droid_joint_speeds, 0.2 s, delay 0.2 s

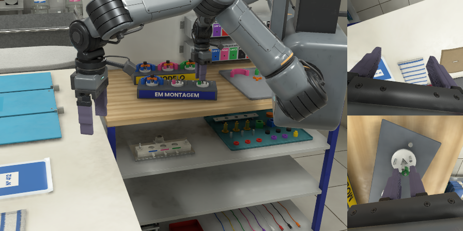R joints -12 119 -7 109 -61 20 77, 373 -529 93, 0 0 -100, -63 78 0, 21. L joints 138 -6 126 78 74 53 -153, 529 415 306, 0 0 -100, 0 100 0, 94. Torso joints 380. Base. Camera 190 1344 770, 14 -90 -42, -99 -17 2

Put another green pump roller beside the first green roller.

[1.01, 0.12, -1.14, 0.32, 0.11, -0.03, -0.61, 0.71, 0.00, 0.00, 0.00, 0.00, 0.00, 0.00, 0.00, 0.00, 0.000, 0.000, 0.000, 0.00]
